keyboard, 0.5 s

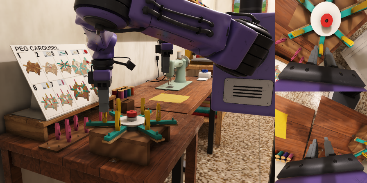R 126 130 1091, 0 100 0, 7 0 -100, 24. L -108 206 739, 0 100 0, 4 0 -100, 24. Base. Camera 346, 0 21 98, 100 1 0

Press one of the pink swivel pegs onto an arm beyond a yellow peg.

L> a5 r33 w6 q3
